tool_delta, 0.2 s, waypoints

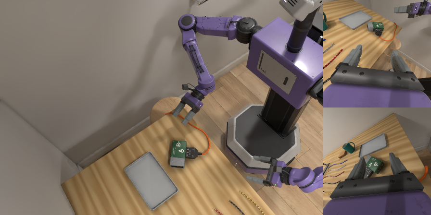R -72 1297 660, -65 37 -66, -58 33 75, 68. L 230 1267 390, -79 47 39, 43 -2 90, 83. Camera 1447, -11 87 48, 99 12 0

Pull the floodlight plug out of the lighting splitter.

R473470523477496504500 L501484523488495510500
